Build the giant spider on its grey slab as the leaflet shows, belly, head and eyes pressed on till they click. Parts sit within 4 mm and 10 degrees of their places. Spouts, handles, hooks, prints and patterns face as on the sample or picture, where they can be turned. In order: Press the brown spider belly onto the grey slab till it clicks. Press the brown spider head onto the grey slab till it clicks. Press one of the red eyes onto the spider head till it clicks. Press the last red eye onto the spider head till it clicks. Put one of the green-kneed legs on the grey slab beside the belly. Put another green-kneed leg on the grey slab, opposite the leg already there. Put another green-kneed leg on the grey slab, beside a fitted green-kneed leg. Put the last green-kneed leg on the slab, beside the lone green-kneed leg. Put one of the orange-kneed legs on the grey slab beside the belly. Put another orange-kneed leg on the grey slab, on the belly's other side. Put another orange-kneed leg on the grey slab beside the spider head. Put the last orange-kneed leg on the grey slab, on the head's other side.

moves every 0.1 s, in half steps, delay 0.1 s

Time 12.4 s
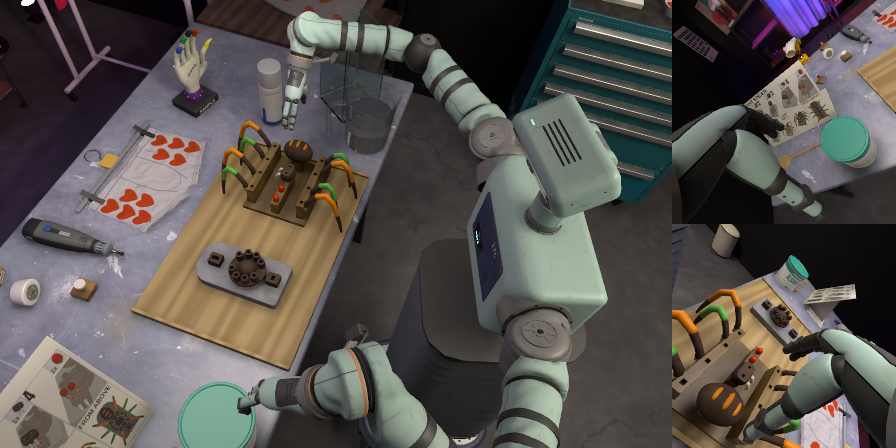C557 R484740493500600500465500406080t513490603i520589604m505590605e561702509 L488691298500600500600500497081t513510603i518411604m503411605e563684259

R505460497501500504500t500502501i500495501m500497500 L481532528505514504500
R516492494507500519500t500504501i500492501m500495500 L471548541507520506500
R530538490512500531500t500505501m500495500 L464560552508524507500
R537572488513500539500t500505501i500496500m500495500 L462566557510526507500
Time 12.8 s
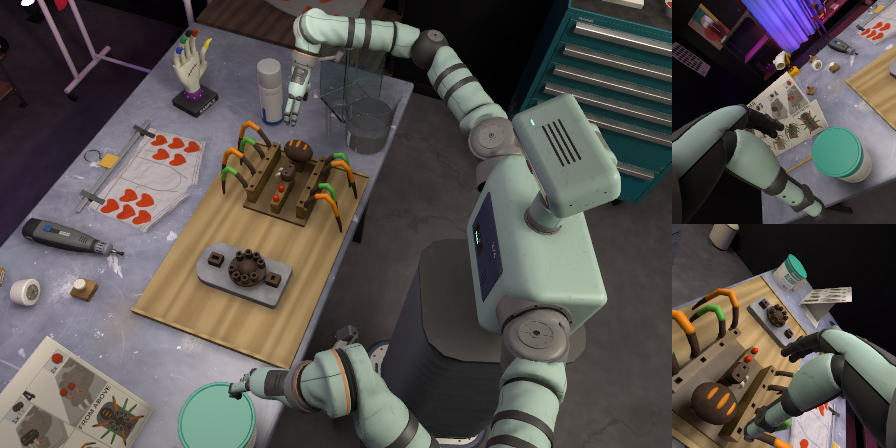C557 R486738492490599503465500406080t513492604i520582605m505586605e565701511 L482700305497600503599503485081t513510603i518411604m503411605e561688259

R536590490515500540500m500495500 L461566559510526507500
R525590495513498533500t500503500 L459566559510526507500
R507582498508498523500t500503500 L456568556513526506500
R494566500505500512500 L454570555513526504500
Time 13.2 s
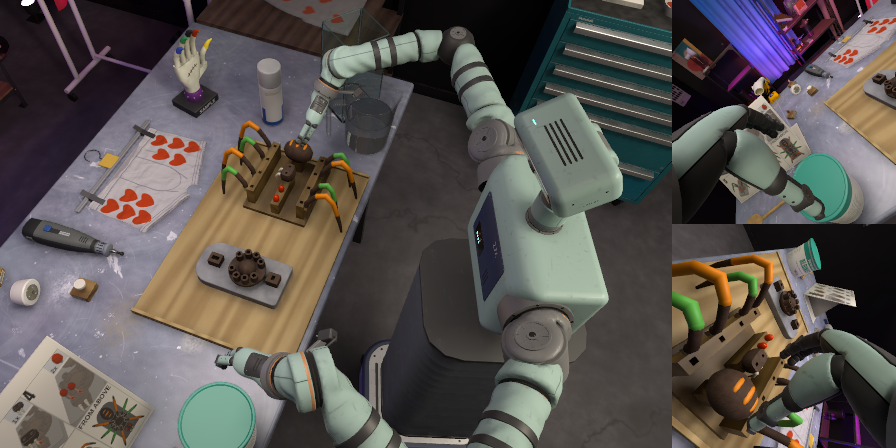C557 R491757491464593513466500406070t513497605i520580605m505581605e582702517 L473715318494599512594510466081t513510603i518411604m503410605e553698261

R489546503501500504500t500499500i500499500m500498500e492520500 L454570557511526505500
R495522503t500507501i500496501m500495500 L455568558511526505500
R502504499t500501500i500501500m501500500 L460568557513526504500
Rm500502500 L460568557513526504500
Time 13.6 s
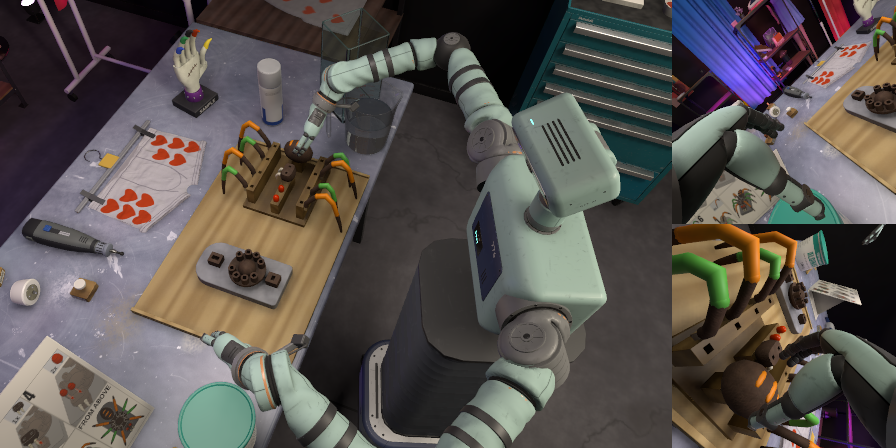C557 R488766491461591513466499406064t513501606i520578606m505578605e581706517 L462731332495597522585516449081t513510603i518411604m503410605e543712268

L460568557511526503500
L458568556512526502500
L455568558512524502500
R500498500 L454566557512524502500
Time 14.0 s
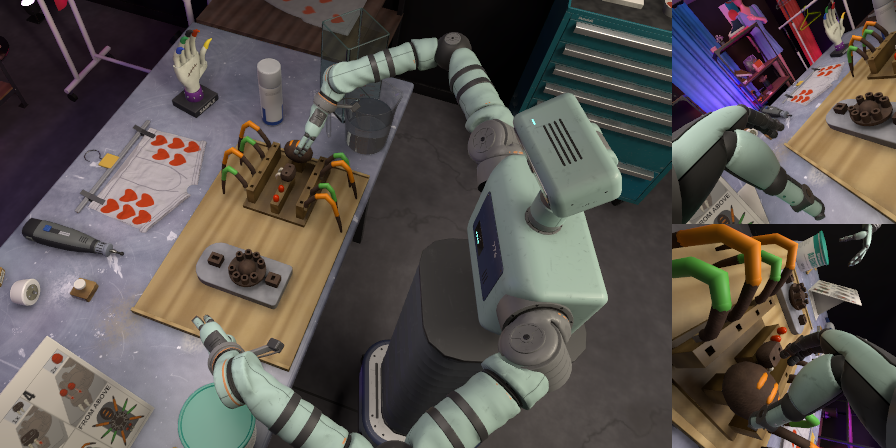C557 R489766491461591514466499406068t513499605i520580605m505580605e581706517 L452747345500595532572522435081t513510603i518411604m503410605e533725281

L457564554511524499500
L468550545508518500500
L481534530506512502500
L493514515502506501500
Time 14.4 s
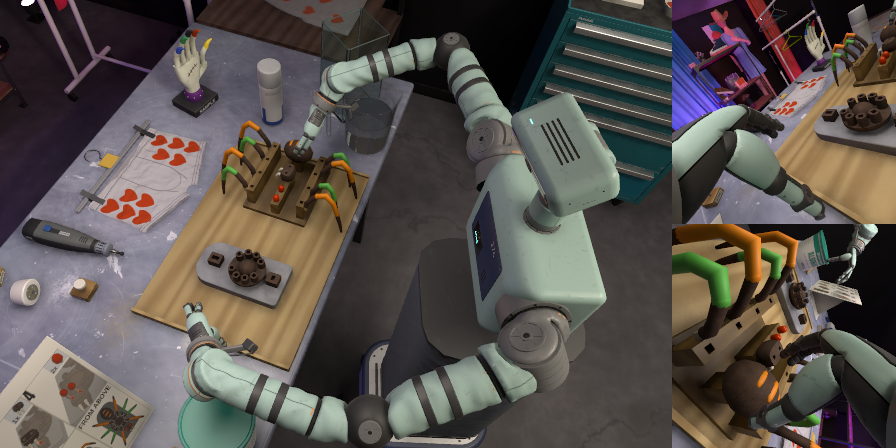C557 R488766492461591513466499406069t513499605i520580605m505580605e581706517 L443760356506592539561528426081t513510603i518411604m503410605e525731301

L501502502500502500500
R504494495502500501500 L503496497
hold
hold
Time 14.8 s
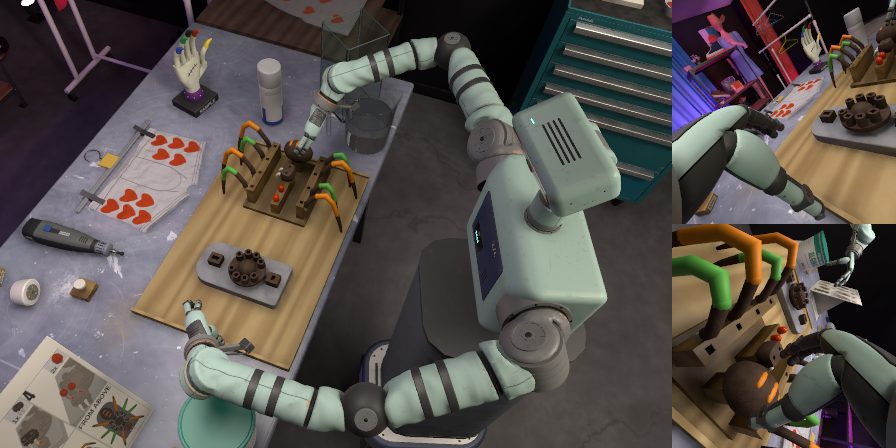C557 R489766491461591514466500406069t513499605i520580605m505580605e581706517 L443761357507592540560528425081t513510603i518411604m503410605e523730306

hold
hold
L505496497
L507494496
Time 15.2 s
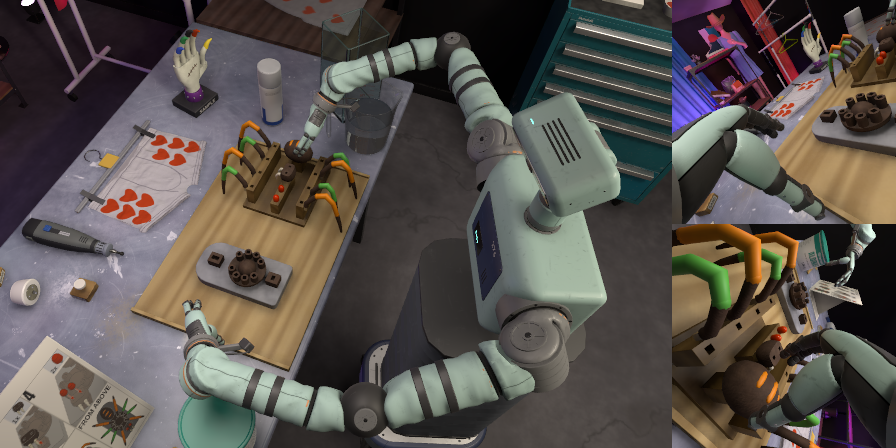C557 R489766491461591514466500406069t513499605i520580605m505580605e581706517 L443761357507592539560528425081t513510603i518411604m503410605e523730306

L506494495
hold
hold
hold
R498510501
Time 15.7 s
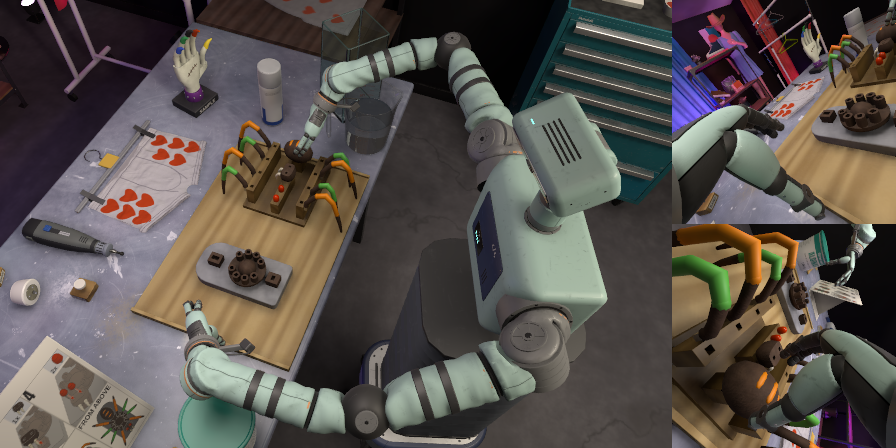C557 R489766491461591514466500406069t513499605i520580605m505580605e581706517 L443761357507592539560528425081t513510603i518411604m503410605e523731305

R491522503
R489526503
R491524502t500501500i500498500m500497500
R493520502t500503500i500495500m500495500
